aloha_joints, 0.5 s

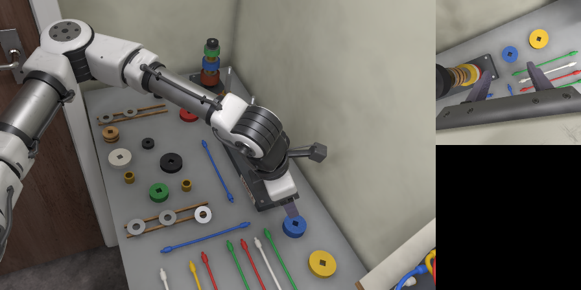R joints -32 98 90 117 -78 -70 131, 703 -257 941, 33 -27 -90, -64 -77 0, 70. Torso joints 630. Base. Camera 250 -369 1555, 57 36 -74, 61 -79 8
[-0.558, 1.702, 1.563, 2.040, -1.362, -1.213, 2.288, 0.63, 0.630, 0.000, 0.000, 0.000]

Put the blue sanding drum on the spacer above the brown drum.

[-0.470, 1.602, 1.671, 1.876, -1.306, -1.099, 2.504, 0.63, 0.631, 0.000, 0.000, 0.000]
